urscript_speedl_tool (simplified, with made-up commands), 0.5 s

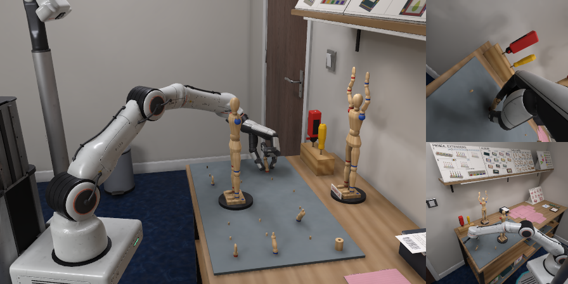R 197 659 1471, 11 92 -38, 99 -8 9, 7, tips 21 46 177, 22 87 178, 9 62 106, -14 57 94, -30 56 85. Camera 697, -1 35 94, 100 3 0

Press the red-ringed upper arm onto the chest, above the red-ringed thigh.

speedl(in_tool([0.002, 0.000, 0.004, 0.00, 0.00, 0.00]), a=5)
rq_move(255)
set_thumb([0.001, 0.015, 0.001])
set_index([0.003, -0.010, 0.000])
set_middle([0.000, 0.000, 0.000])
set_ring([0.000, 0.000, 0.000])
set_little([0.000, 0.000, 0.000])
